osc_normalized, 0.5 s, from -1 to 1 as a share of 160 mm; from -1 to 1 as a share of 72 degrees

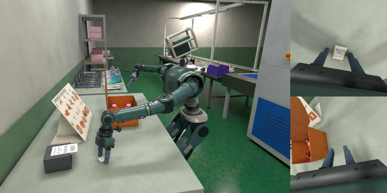R 399 -328 164, 54 35 -77, 0 -91 -41, 30. L 610 484 13, 15 7 -99, -43 90 0, 63. Base. Camera 563 1316 587, -18 -94 -30, -98 19 1

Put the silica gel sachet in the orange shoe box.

[0.000, 0.000, 0.000, 0.000, 0.000, 0.000, 0.45, 0.000, 0.003, -0.001, 0.001, 0.001, 0.003, 0.61, 0.000, 0.000, 0.000]
